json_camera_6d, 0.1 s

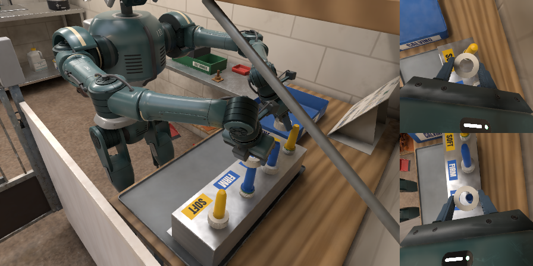R 138 59 668, 28 44 85, 80 38 -46, 54. L 273 -37 839, 47 60 65, 32 57 -76, 54. Base. Camera 690, 5 -81 -58
{"right": {"position": [0.138, 0.059, 0.668], "rotation": [0.530, -0.812, 0.244, 0.800, 0.384, -0.461], "gripper": 0.054}, "left": {"position": [0.273, -0.037, 0.839], "rotation": [0.821, -0.565, -0.080, 0.317, 0.568, -0.760], "gripper": 0.054}, "base": [0.000, 0.000, 0.000]}

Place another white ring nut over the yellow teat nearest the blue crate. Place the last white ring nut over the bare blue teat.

{"right": {"position": [0.141, 0.060, 0.666], "rotation": [0.518, -0.819, 0.247, 0.809, 0.376, -0.452], "gripper": 0.044}, "left": {"position": [0.305, -0.048, 0.834], "rotation": [0.770, -0.638, 0.012, 0.454, 0.533, -0.714], "gripper": 0.044}, "base": [0.000, 0.000, 0.000]}
